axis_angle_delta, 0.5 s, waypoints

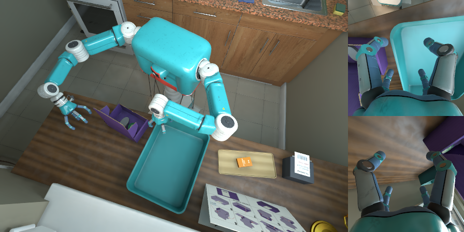R 618 -196 120, 7 59 -81, -9 81 58, 106, tips 0 -59 123, 59 0 124, 0 60 123, -60 0 123. L 388 190 145, 0 -1 -100, -77 63 -1, 93, tips 0 53 123, 54 0 123, 0 -53 123, -53 0 123. Base. Camera 635 435 991, -35 -23 -91, -56 83 1

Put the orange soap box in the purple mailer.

right position: 0.0 0.0 0.0; thumb: 0.0 0.0 0.0; index: 0.0 0.0 0.0; middle: 0.0 0.0 0.0; ring: 0.0 0.0 0.0
left position: -4.1 19.0 0.2; rotation: 0.06 0.02 1.00 13.0; gripper: 9.4; thumb: 0.0 0.1 0.0; index: 0.0 0.0 0.0; middle: 0.0 0.0 0.0; ring: -0.1 0.0 0.0
base: 0.0 0.0 0.0
